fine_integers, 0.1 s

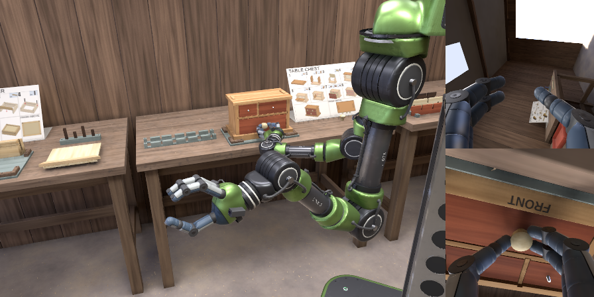R 621 -368 876, 66 -75 1, 71 63 -32, 21, tips 0 -19 145, 12 19 146, -12 20 146. L 390 664 1114, 56 79 25, 15 21 -97, 40, tips 0 29 145, 12 -28 147, -12 -28 147. Base. Camera 28 1109 1489, 45 -79 -41, -88 -47 -5
62074,-36803,87563,4256,15838,-9115,2091,0,-1898,14503,1151,1850,14619,-1151,1956,14626,38988,66438,111373,-12693,4017,-5222,3999,0,2899,14546,1152,-2818,14697,-1152,-2803,14677,0,0,0

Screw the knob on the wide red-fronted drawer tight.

62124,-36879,87500,8762,13275,-4291,596,0,-807,14163,1152,970,14346,-1151,1082,14319,38979,66417,111383,-12693,4024,-5217,4004,0,2904,14542,1151,-2828,14692,-1152,-2812,14672,18,-17,-1
